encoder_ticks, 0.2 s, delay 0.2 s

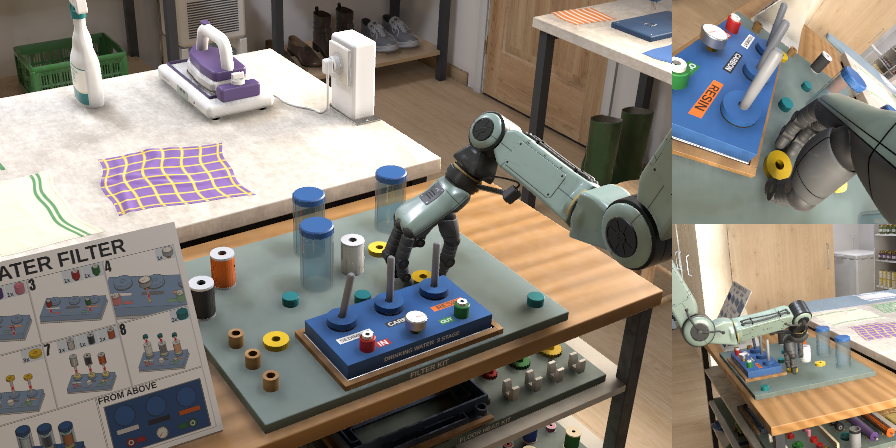R joints 0 16 81 36 -88 -76, 577 121 37, 0 0 -100, 23 97 0, 43, tips 19 25 148, 31 88 150, 8 87 150, -13 48 79. Torso joints 789. Base. Camera -564 955 927, 75 -44 -49, -50 -87 0
2053,2225,2974,2459,1046,1187,43,19,25,148,31,88,150,8,87,150,-13,48,79,789,0,0,2048

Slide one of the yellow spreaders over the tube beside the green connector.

2053,2225,2975,2459,1047,1186,29,20,35,148,30,82,150,8,81,149,-13,48,76,789,0,0,2048
